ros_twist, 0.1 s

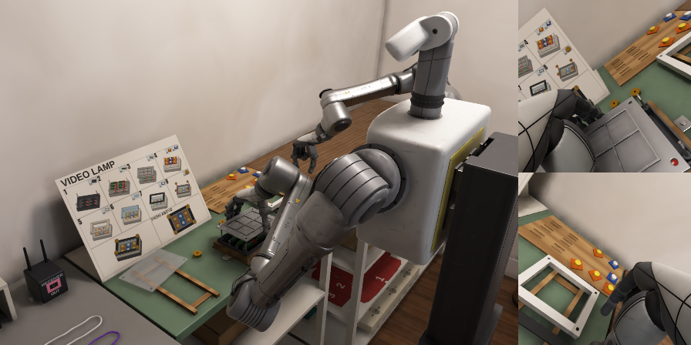R 541 -311 123, 0 0 -100, 100 0 0, 22, tips 14 24 134, 17 77 136, 7 47 80, -11 43 72. L 494 31 85, 1 0 -100, -100 0 -1, 104, tips 9 11 132, 25 -117 133, 7 -115 134, -12 -116 130. Base. Camera -246 914 830, 56 -70 -45, -78 -63 1

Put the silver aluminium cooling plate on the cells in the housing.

right_twist: {linear: {x: 0.000, y: 0.000, z: 0.000}, angular: {x: 0.00, y: 0.00, z: 0.00}}
right_gripper: {position: 0.022}
right_thumb: {thumb_x: 0.000, thumb_y: 0.000, thumb_z: 0.000}
right_index: {index_x: 0.000, index_y: 0.000, index_z: 0.000}
right_middle: {middle_x: 0.000, middle_y: 0.000, middle_z: 0.000}
right_ring: {ring_x: 0.000, ring_y: 0.000, ring_z: 0.000}
left_twist: {linear: {x: 0.014, y: -0.014, z: -0.002}, angular: {x: -0.04, y: 0.01, z: 0.00}}
left_gripper: {position: 0.096}
left_thumb: {thumb_x: -0.004, thumb_y: 0.033, thumb_z: -0.003}
left_index: {index_x: 0.004, index_y: -0.020, index_z: -0.009}
left_middle: {middle_x: 0.001, middle_y: -0.015, middle_z: -0.003}
left_ring: {ring_x: 0.000, ring_y: 0.000, ring_z: 0.000}
cmd_vel: {linear: {x: 0.000, y: 0.000}, angular: {z: 0.00}}
